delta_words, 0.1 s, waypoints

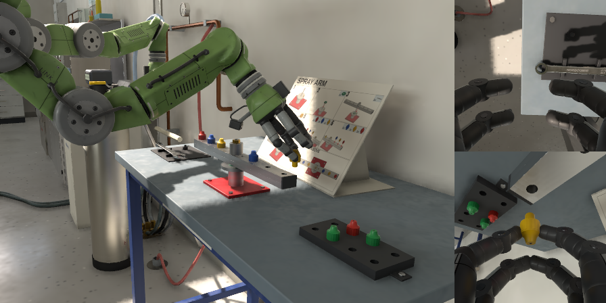R 152 183 790, 62 76 -18, 28 0 96, 15, tips 18 -15 145, 18 16 145, -18 4 141, -18 -5 141. L -244 170 1424, 0 100 -1, 50 -1 -87, 35, tips 19 25 130, 18 -25 131, -18 -25 130, -18 25 130. Base. Camera 328, 0 23 97, 100 -1 0

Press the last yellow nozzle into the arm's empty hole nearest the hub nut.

R left 46 down 4 away 59 tipleft 1 close 14t500532481i500457470m500469477r500532478 L right 0 close 1t500501501i500500500m500500500r500499500 B500500500
